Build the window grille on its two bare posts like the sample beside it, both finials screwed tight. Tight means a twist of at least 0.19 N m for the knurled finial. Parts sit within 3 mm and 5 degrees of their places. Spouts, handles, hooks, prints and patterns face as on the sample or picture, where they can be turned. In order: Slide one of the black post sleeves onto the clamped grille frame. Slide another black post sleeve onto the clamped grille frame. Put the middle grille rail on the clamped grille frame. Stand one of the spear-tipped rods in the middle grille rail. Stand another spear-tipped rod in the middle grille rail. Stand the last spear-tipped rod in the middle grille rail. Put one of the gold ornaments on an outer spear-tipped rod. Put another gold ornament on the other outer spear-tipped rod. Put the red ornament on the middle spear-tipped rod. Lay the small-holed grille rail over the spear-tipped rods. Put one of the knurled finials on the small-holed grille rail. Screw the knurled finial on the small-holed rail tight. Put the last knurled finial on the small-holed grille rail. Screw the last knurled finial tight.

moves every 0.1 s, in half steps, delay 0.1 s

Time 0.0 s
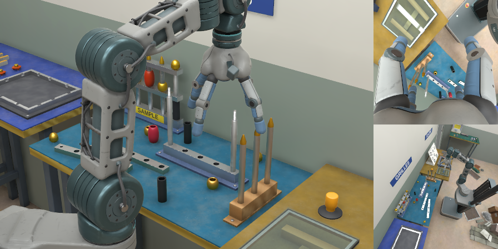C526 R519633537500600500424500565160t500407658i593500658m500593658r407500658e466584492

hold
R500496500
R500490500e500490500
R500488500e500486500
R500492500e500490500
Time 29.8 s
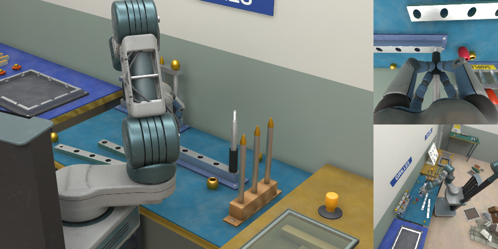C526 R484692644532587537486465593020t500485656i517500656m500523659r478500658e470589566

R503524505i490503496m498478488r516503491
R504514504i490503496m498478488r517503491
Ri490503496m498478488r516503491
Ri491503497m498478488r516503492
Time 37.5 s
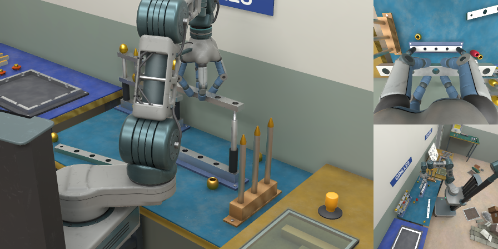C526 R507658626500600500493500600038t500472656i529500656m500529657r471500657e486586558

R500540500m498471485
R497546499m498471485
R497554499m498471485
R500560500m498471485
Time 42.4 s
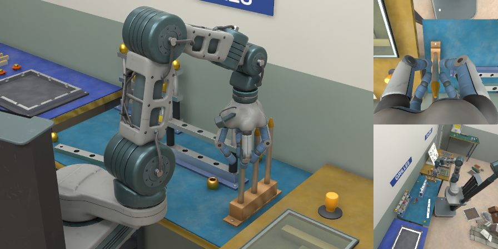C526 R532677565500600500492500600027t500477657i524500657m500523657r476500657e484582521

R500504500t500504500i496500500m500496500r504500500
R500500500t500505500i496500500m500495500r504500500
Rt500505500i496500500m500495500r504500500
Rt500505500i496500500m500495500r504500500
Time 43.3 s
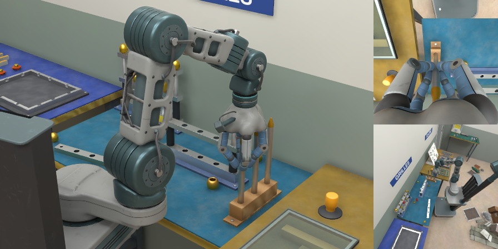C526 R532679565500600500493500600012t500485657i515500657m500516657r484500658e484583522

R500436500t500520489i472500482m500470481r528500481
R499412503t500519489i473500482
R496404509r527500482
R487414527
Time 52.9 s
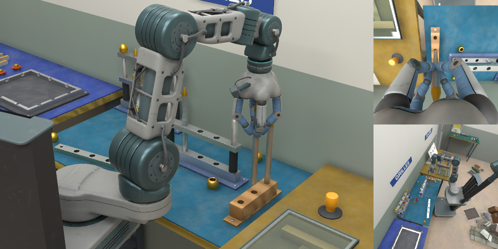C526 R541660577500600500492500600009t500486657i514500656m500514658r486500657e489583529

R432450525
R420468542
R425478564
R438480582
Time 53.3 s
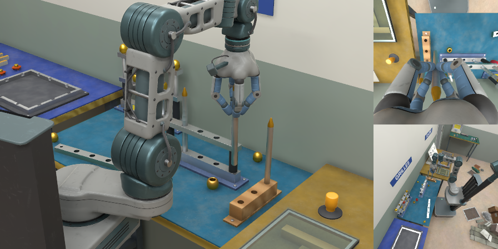C526 R526650583501600500493500600009t500486657i514500656m500514658r486500657e482582526

R454480597e517506556
R466482602e521510570
R470482602e519512578
R472482601
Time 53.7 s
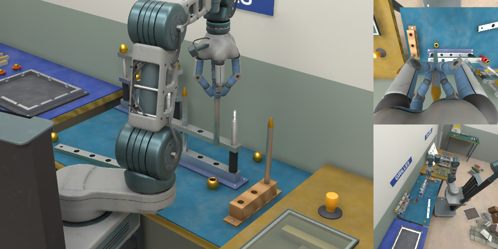C526 R517646604500600500493500600009t500486657i514500656m500514658r486500657e484583537

R473484585
R476488563
R486492534
hold
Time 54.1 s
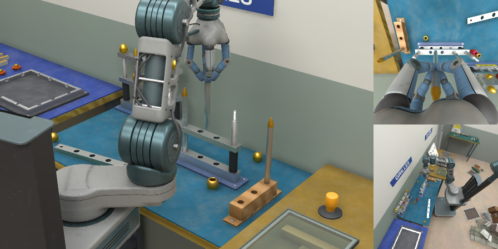C526 R511643620500600500492500600009t500486657i514500656m500514658r486500657e486585552

hold
hold
R493504513
R484510526
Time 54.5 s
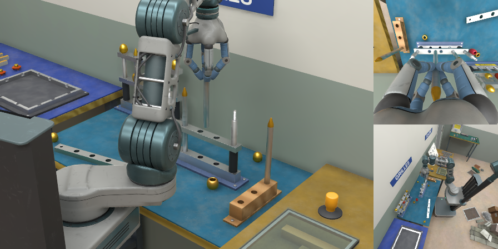C526 R511643621500600500493500600009t500486657i514500656m500514658r486500657e486585553

R481518530
R483524524
R491530513
R495538507
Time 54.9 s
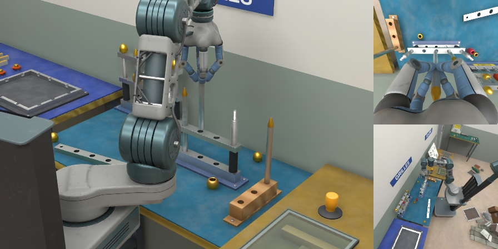C526 R508647626500600500492500600009t500486657i514500656m500514658r486500657e486586557

R498548501
R499558498
R501566497502500499500
R501570497503500501500
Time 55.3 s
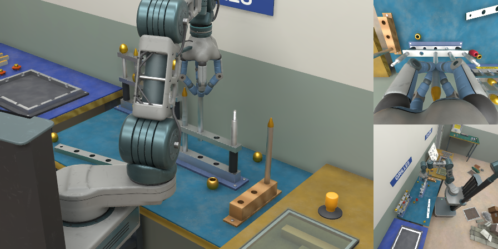C526 R507659626500600500492500600009t500486657i514500656m500514658r486500657e486586558

R501566497
R501560497
R499552498502500499500
R499544498
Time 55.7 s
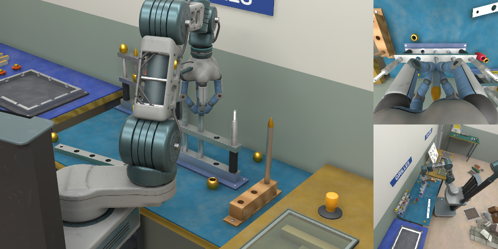C526 R508673626500600501492499600009t500486657i514500656m500514658r486500657e487588559

R500532500
R500520500e505512502
R500510500e504510500
hold
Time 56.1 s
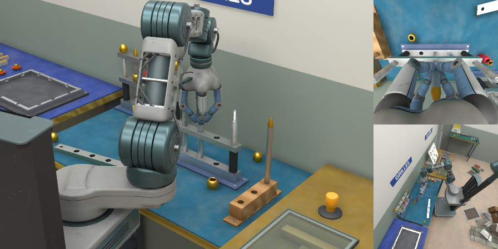C526 R507678626500600502492498600009t500486657i514500656m500514658r486500657e488589560

hold
Rt500514492i480500488m500477486r521500487
R499504498t500505498i493500497m500492496r507500497
Rt500499500i501500500m500501500r499500500
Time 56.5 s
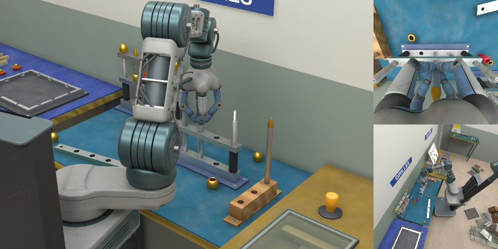C526 R507678626500600502493498600010t500485657i515500656m500515658r485500657e488589560

R499498498t500497500i503500500m500503500r497500500
R499476498t500495500i505500500m500505500r495500500
R500450500498500501500t500489500i512500500m500512499r489500500
R501424502497500499500i509500500m500510499r491500500
R501410502t500495500m500506499
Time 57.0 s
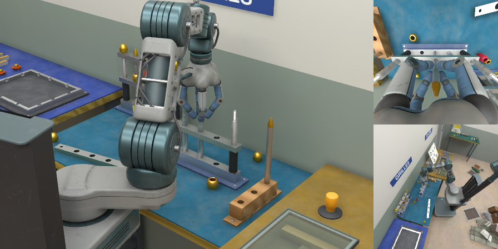C526 R507673626500600501493499600023t500479657i521500657m500521658r479500657e487588559

R504408496t500499500m500502500
R512416487
R531438473
R547462461i500500501
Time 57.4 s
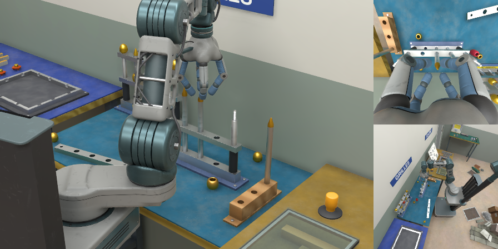C526 R509655625500600501492499600034t500474657i527500657m500527657r474500657e486586556

R563484446
R572498437
R576506433
R578508432
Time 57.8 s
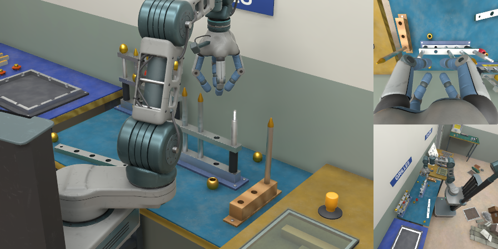C526 R521650614500600501492499600034t500474657i527500658m500527657r473500657e488585550

R578508432
R576508433
R574508434e525510474
R570506438
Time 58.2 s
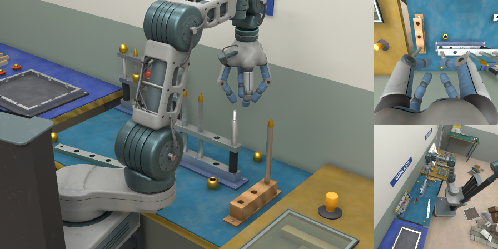C526 R537652600500600500492500600034t500474657i527500658m500527657r473500657e492585543

R560506445
R547504461
R525502479
R507500492
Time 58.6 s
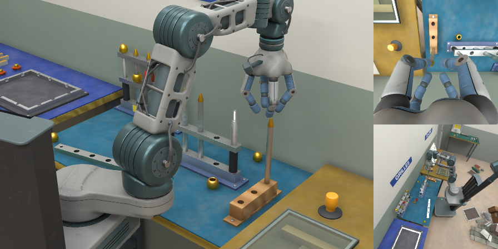C526 R550653589500600500492500600034t500474657i527500658m500527657r473500657e497587540

hold
R499500503
hold
hold
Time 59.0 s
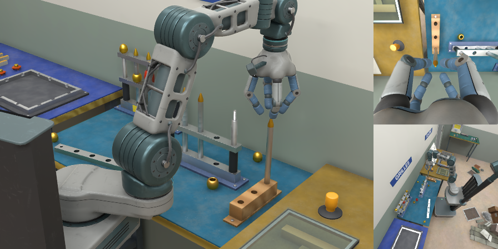C526 R552653588500600500492500600034t500474657i527500658m500527657r473500657e498587539

R501526502
R503554501
R503576501
R503582501
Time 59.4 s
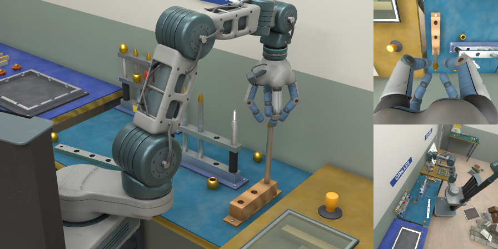C526 R552660588500600500492500600034t500474657i527500658m500527657r473500657e498588540

R500578500500500500500
R498568501t500504500i494500500m500495500r504500500
R498548501
R500530500t500505500i494500500m500495500r504500500
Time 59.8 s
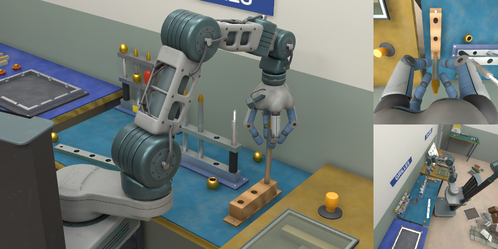C526 R552676588500600500492500600030t500476657i524500658m500525657r475500657e501590542

R502514499t500505500i494500500m500495500r504500500
Rt500505500i494500500m500495500r504500500
Rt500505500i494500500m500495500r504500500
Rt500505500i494500499m500495500r504500500
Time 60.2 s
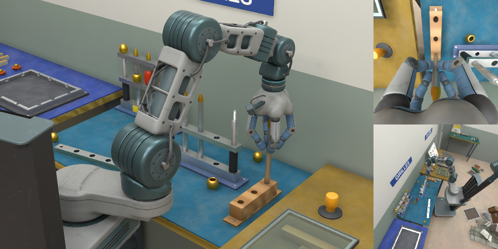C526 R552679588500600500492500600018t500482657i517500658m500519657r480500657e502590542

Rt500505500i494500499m500495500r504500500
Rt500501500i499500500m500499500r504500500
Rt500506496i489500494m500489494r510500495
Rt500514492i478500487m500478487r520500488
R500496500t500514492i477500486m500478487r521500487
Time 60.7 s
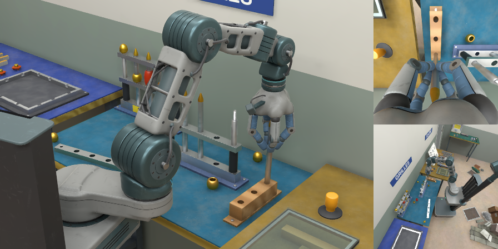C526 R552679588500600500492500600011t500485657i513500658m500516657r483500657e501590542

R500468500i480500488m500480488r519500489
R498438501t500512493
R496414502
R493406504t500514492i477500485m500478486r522500487
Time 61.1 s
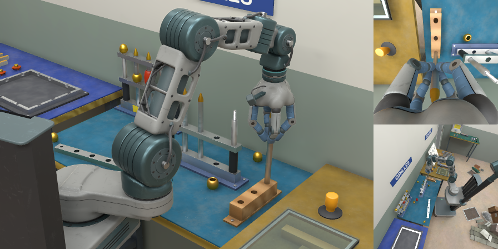C526 R552670588500600500492500600010t500486656i513500657m500515657r484500657e500589541

R479412508t500516491i475500483m500475484r524500485
R460426513t500517490i472500481m500472482r527500483e478490491
R434446515
R415462518
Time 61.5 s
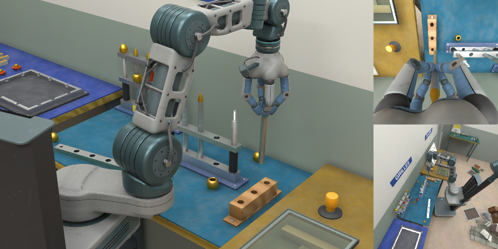C526 R546653590500600500493500600010t500486656i512500657m500515657r484500657e495586539

R407472529r527500482
R412474539
R432476556
R453478571
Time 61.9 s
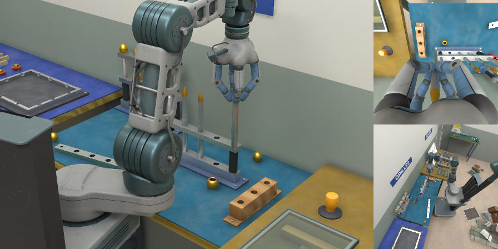C526 R527647596501600500492500600009t500486656i512500657m500515657r484500657e487583536

R476482572
R493486562
R502490535
R502496513
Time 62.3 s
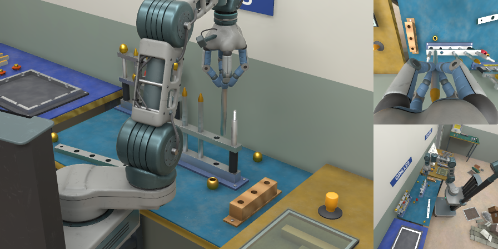C526 R523643610500600500492500600009t500486656i512500657m500515657r484500657e488584547

hold
hold
R490504512
R483510524
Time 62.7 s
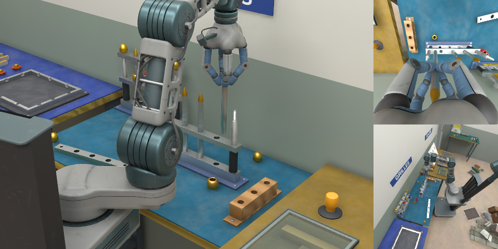C526 R523643611500600500493500600009t500486656i512500657m500515657r484500657e488584548

R480518528
R485524523
R491530513
R495538507
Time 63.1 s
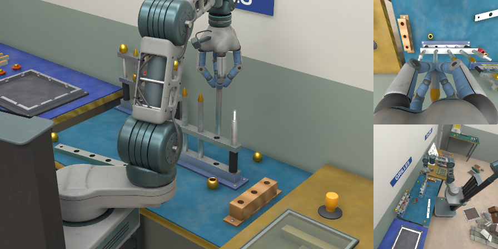C526 R519647616500600500492500600009t500486656i512500657m500515657r484500657e488585551

R496548502
R499558498
R498566496502500499500
R498570496504500498500
